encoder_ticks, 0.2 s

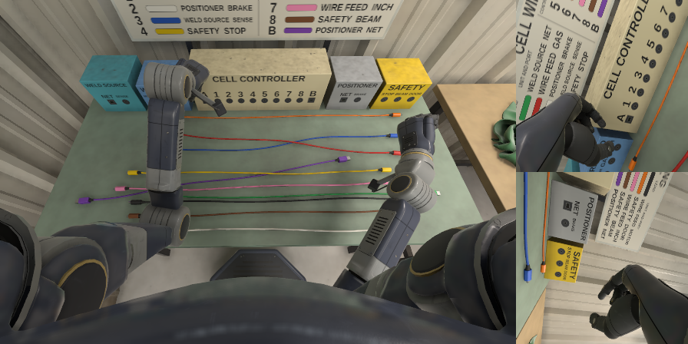R joints 48 -12 -14 116 24 -18 -91, 453 -445 165, 46 -84 -29, 88 37 31, 14, tips 15 27 125, 15 67 126, 6 44 74, -10 40 66, -21 39 60. L joints -1 29 -8 102 -7 -79 -22, 584 184 168, 31 35 -88, -91 38 -16, 13, tips 15 -27 125, 15 -67 125, 6 -43 74, -10 -40 66, -21 -39 60. Torso joints 620. Base. Head 0 63. Camera 94 1 620, 45 0 -89, 0 -100 0
2591,1914,1892,3363,2323,1838,1012,14,15,27,125,15,67,126,6,44,74,-10,40,66,-21,39,60,2039,2382,1954,3204,1969,1148,1800,13,15,-27,125,15,-67,125,6,-43,74,-10,-40,66,-21,-39,60,620,0,0,2048,2047,2766

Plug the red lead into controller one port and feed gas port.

2553,2016,1947,3288,2410,1716,947,14,16,27,125,15,67,126,6,44,74,-10,40,66,-21,39,60,2085,2347,1951,3173,1987,1228,1705,13,15,-27,125,15,-67,126,6,-43,74,-10,-40,66,-21,-39,60,620,0,0,2048,2047,2765
